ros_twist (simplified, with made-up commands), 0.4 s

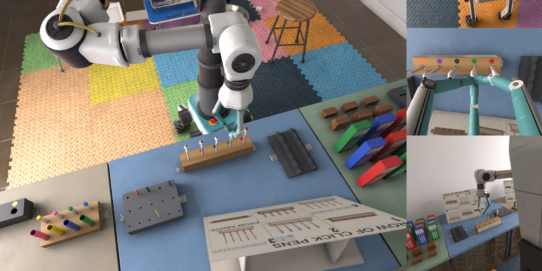R 471 -171 918, 0 0 -100, 62 79 0, 0, tips 0 -6 200, 5 3 200, -5 3 200. Camera 827 -406 1556, -50 20 -84, 43 90 -4

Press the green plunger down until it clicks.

twist: {linear: {x: -0.001, y: 0.000, z: 0.067}, angular: {x: 0.00, y: 0.00, z: 0.00}}
gripper: {position: 0.000}
thumb: {thumb_x: 0.000, thumb_y: 0.008, thumb_z: -0.003}
index: {index_x: -0.009, index_y: -0.006, index_z: -0.004}
middle: {middle_x: 0.010, middle_y: -0.006, middle_z: -0.004}
